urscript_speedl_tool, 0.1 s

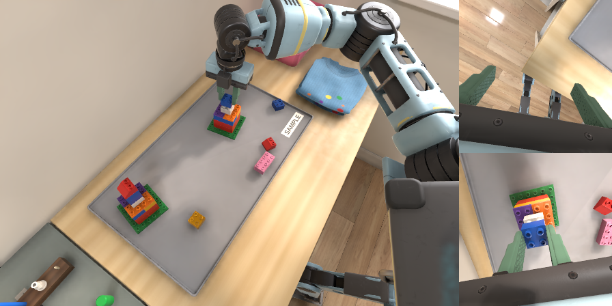R 17 523 489, 0 100 1, 92 0 -39, 30. L -25 407 -103, 0 100 0, 24 0 97, 110. Base. Camera 1431, 4 86 51, 100 -4 0

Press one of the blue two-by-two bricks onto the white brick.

speedl(in_tool([0.000, 0.000, 0.014, 0.00, 0.00, 0.00]), a=5) # right
rq_move(208) # right
speedl(in_tool([0.000, 0.000, 0.000, 0.00, 0.00, 0.00]), a=5) # left
rq_move(0) # left
set_base([0.000, 0.000, 0.00])
